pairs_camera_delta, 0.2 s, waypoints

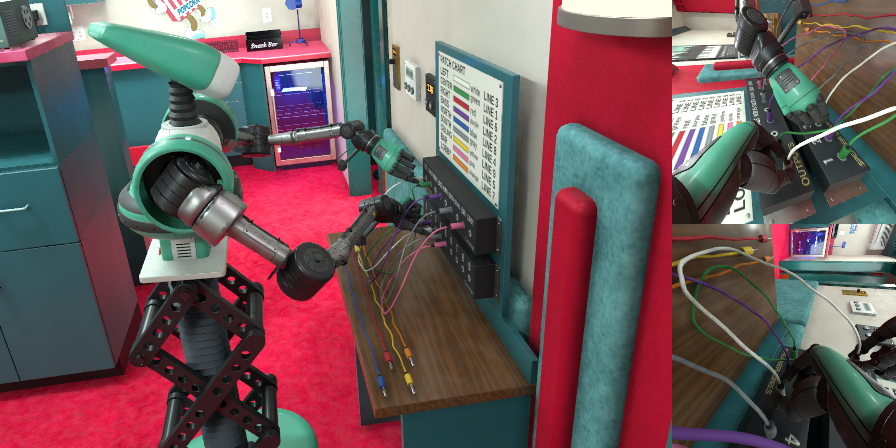R 236 16 1628, 83 45 32, -13 -40 91, 3, tips 15 34 125, 16 60 126, 6 43 74, -10 40 66, -21 39 59. L 215 -126 1665, 83 45 32, -13 -40 91, 1, tips 15 -35 125, 15 -60 126, 7 -43 74, -10 -40 66, -21 -39 59. Base. Camera 1638, -8 -91 -41

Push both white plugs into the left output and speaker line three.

R: position x=+0 y=+0 z=+0 grip=-2 thumb thumb_x=+2 thumb_y=+14 thumb_z=-5 index index_x=+3 index_y=-14 index_z=-5 middle middle_x=+0 middle_y=+0 middle_z=-2 ring ring_x=+0 ring_y=+0 ring_z=-2 little little_x=+0 little_y=+0 little_z=-2 | L: position x=+1 y=+0 z=+0 grip=-1 thumb thumb_x=+3 thumb_y=-28 thumb_z=-13 index index_x=+6 index_y=+31 index_z=-15 middle middle_x=+0 middle_y=+0 middle_z=-3 ring ring_x=+0 ring_y=+0 ring_z=-3 little little_x=+0 little_y=+0 little_z=-3
